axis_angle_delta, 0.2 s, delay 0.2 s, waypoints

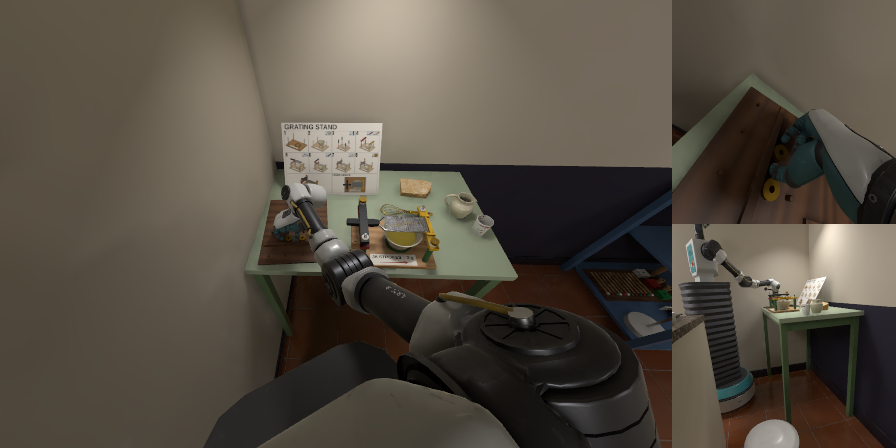R 602 -98 884, 0 0 -100, 46 89 0, 23, tips 15 20 124, 15 73 125, 6 43 74, -10 40 66, -21 39 60. Base. Head -26 49. Camera 64 -37 1548, 59 -29 -75, -43 -90 0

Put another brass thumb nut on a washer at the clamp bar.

position: 0.0 0.0 0.0; rotation: 0.33 0.02 -0.94 0.6; gripper: 1.6; thumb: 0.0 0.5 0.0; index: 0.0 -0.4 0.0; middle: 0.0 0.0 -0.1; ring: 0.0 0.0 0.0; little: 0.1 0.0 -0.1
base: 0.0 0.0 0.1
head: 0.4 0.0
